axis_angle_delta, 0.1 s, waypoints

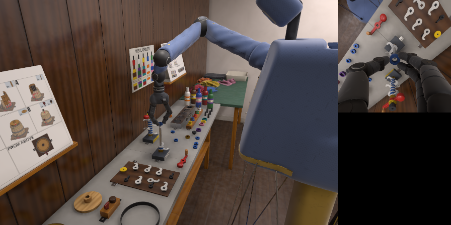R 649 10 234, -2 2 -100, 64 77 1, 20, tips 0 -24 176, 15 18 177, -15 19 178. Base. Camera 10 971 736, 48 -80 -36, -86 -51 -1

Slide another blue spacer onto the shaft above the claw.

position: 0.0 0.0 -3.0; rotation: -0.77 -0.64 0.01 1.8; gripper: 0.5; thumb: 0.0 0.5 -0.2; index: 0.0 -0.4 -0.1; middle: 0.0 -0.3 -0.1
base: 0.0 0.0 0.0
